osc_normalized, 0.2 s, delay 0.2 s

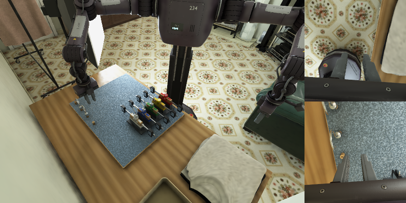R 487 -429 900, 0 1 -100, -85 53 1, 22. L 427 430 928, 0 0 -100, 85 -53 0, 29. Base. Camera 1007 43 1542, -67 -16 -73, -24 97 0

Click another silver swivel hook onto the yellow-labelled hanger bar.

[0.040, -0.093, -0.037, 0.000, 0.000, 0.000, 0.60, 0.000, 0.000, 0.000, 0.000, 0.000, 0.000, 0.47, 0.000, 0.000, 0.000]
